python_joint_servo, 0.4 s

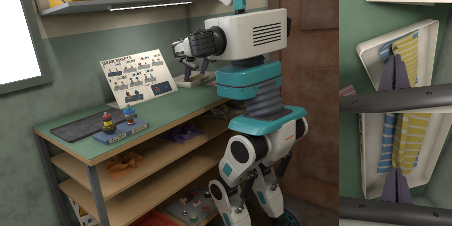R joints 97 31 -119 54 -82 45 101, 736 -308 54, 51 1 -86, 83 25 50, 2. L joints 82 -16 -87 35 -121 61 -20, 678 -119 53, 53 -13 -84, 84 24 49, 3. Torso joints 324. Base. Camera -799 937 429, 81 -49 -31, -55 -83 -14
right.servo_j([1.701, 0.540, -2.083, 0.949, -1.436, 0.782, 1.767])
right.gripper.move(0.002)
left.servo_j([1.429, -0.280, -1.513, 0.618, -2.117, 1.072, -0.355])
left.gripper.move(0.003)
torso.move(0.324)
base.move(0.000, 0.000, 0.000)

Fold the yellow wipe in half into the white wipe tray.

right.servo_j([1.686, 0.532, -2.083, 0.933, -1.412, 0.844, 1.737])
right.gripper.move(0.000)
left.servo_j([1.411, -0.293, -1.499, 0.602, -2.084, 1.095, -0.364])
left.gripper.move(0.006)
